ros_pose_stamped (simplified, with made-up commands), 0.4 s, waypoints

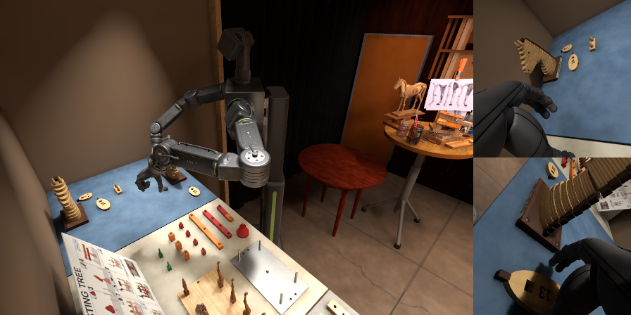R 557 -112 30, 19 7 -98, -36 93 0, 68, tips 13 -1 105, 20 79 105, 6 79 106, -8 34 55, -18 33 50. L 403 400 230, 0 0 -100, -98 20 0, 53, tips 12 -7 105, 20 -72 105, 5 -72 105, -8 -33 55, -18 -33 50. Base. Camera 76 1129 789, 1 -86 -51, -100 0 -2
right_pose: {position: {x: 0.5568, y: -0.1119, z: 0.0298}, orientation: {x: -0.181, y: 0.978, z: 0.018, w: 0.103}}
right_gripper: {position: 0.0676}
right_thumb: {thumb_x: 0.0128, thumb_y: -0.0010, thumb_z: 0.1046}
right_index: {index_x: 0.0197, index_y: 0.0792, index_z: 0.1054}
right_middle: {middle_x: 0.0056, middle_y: 0.0793, middle_z: 0.1057}
right_ring: {ring_x: -0.0081, ring_y: 0.0339, ring_z: 0.0551}
right_little: {little_x: -0.0181, little_y: 0.0331, little_z: 0.0500}
left_pose: {position: {x: 0.4035, y: 0.4004, z: 0.2304}, orientation: {x: -0.634, y: 0.774, z: 0.001, w: 0.001}}
left_gripper: {position: 0.0528}
left_thumb: {thumb_x: 0.0124, thumb_y: -0.0067, thumb_z: 0.1046}
left_index: {index_x: 0.0196, index_y: -0.0720, index_z: 0.1053}
left_middle: {middle_x: 0.0049, middle_y: -0.0721, middle_z: 0.1052}
left_ring: {ring_x: -0.0085, ring_y: -0.0335, ring_z: 0.0553}
left_little: {little_x: -0.0180, little_y: -0.0329, little_z: 0.0501}
base: {forward: 0.0000, left: 0.0000, turn_left: 0.000}

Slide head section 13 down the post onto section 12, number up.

right_pose: {position: {x: 0.5570, y: -0.1124, z: 0.0202}, orientation: {x: -0.181, y: 0.978, z: 0.018, w: 0.102}}
right_gripper: {position: 0.0616}
right_thumb: {thumb_x: 0.0128, thumb_y: 0.0040, thumb_z: 0.1046}
right_index: {index_x: 0.0197, index_y: 0.0742, index_z: 0.1054}
right_middle: {middle_x: 0.0056, middle_y: 0.0743, middle_z: 0.1057}
right_ring: {ring_x: -0.0081, ring_y: 0.0339, ring_z: 0.0552}
right_little: {little_x: -0.0180, little_y: 0.0331, little_z: 0.0501}
left_pose: {position: {x: 0.4039, y: 0.3995, z: 0.2304}, orientation: {x: -0.631, y: 0.776, z: -0.002, w: -0.003}}
left_gripper: {position: 0.0526}
left_thumb: {thumb_x: 0.0125, thumb_y: -0.0064, thumb_z: 0.1046}
left_index: {index_x: 0.0196, index_y: -0.0724, index_z: 0.1053}
left_middle: {middle_x: 0.0048, middle_y: -0.0722, middle_z: 0.1052}
left_ring: {ring_x: -0.0085, ring_y: -0.0335, ring_z: 0.0556}
left_little: {little_x: -0.0175, little_y: -0.0329, little_z: 0.0493}
